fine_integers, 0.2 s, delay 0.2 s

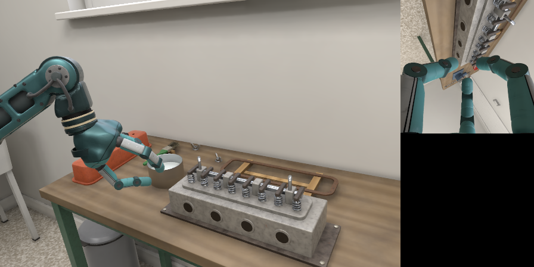R 412 -45 201, 73 -8 -68, 68 16 72, 31, tips 0 -24 152, 21 12 152, -21 12 152. Base. Camera 328 -621 498, 30 88 -37, 93 -36 -10
41152,-4480,20148,15887,17970,6101,3142,0,-2394,15222,2083,1202,15227,-2083,1202,15227,0,0,0

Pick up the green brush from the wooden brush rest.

41568,-4302,20014,15909,17999,6064,3210,0,-2392,15227,2069,1194,15297,-2069,1194,15297,6322,531,1720
